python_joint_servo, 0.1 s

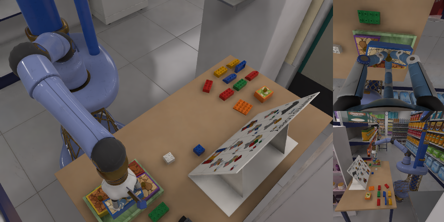R joints 25 55 44 65 145 -73 -59, 646 -29 120, 0 1 -100, -26 -96 -1, 10, tips 0 -11 146, 11 6 146, -13 7 146. Torso joints 462. Base. Camera 946 -70 873, -53 33 -78, 52 85 0
arm.servo_j([0.431, 0.952, 0.761, 1.134, 2.524, -1.271, -1.028])
arm.gripper.move(0.010)
arm.move_thumb(0.000, -0.011, 0.146)
arm.move_index(0.011, 0.006, 0.146)
arm.move_middle(-0.013, 0.007, 0.146)
torso.move(0.462)
base.move(0.000, 0.000, 0.000)

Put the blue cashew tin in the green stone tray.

arm.servo_j([0.449, 0.985, 0.748, 1.111, 2.502, -1.259, -1.066])
arm.gripper.move(0.000)
arm.move_thumb(0.000, 0.000, 0.141)
arm.move_index(-0.003, -0.001, 0.138)
arm.move_middle(0.000, -0.001, 0.138)
